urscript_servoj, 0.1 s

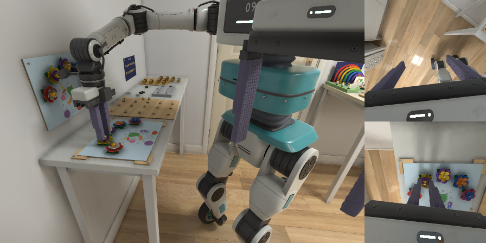R joints 89 35 -106 82 -88 74 -88, 528 -213 46, 0 0 -100, -73 -69 0, 22. L joints -35 128 38 119 116 -73 48, 385 275 217, 0 0 -100, 0 -100 0, 128. Torso joints 374. Base. Camera 586 353 352, -49 -75 -45, -84 54 2
servoj([1.5594, 0.6192, -1.8557, 1.4246, -1.5378, 1.2839, -1.5274]) # right
rq_move(211) # right
servoj([-0.6030, 2.2381, 0.6553, 2.0704, 2.0262, -1.2733, 0.8342]) # left
rq_move(0) # left
set_torso([0.374])
set_base([0.000, 0.000, 0.0000])

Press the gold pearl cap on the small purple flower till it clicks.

servoj([1.5782, 0.6253, -1.8473, 1.4351, -1.5282, 1.3043, -1.5259]) # right
rq_move(255) # right
